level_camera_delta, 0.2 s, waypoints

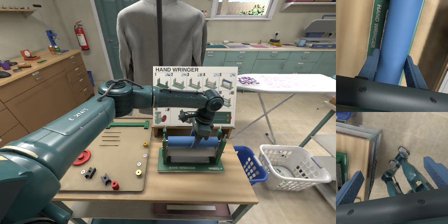R 391 223 90, 0 100 0, 42 0 -91, 110. L 107 442 387, -20 98 0, 2 0 100, 43. Base. Head 21 36. Camera 578, 0 59 80, 100 0 0

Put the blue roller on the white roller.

R500500499500500500500 L500511500500499501490 B501500500
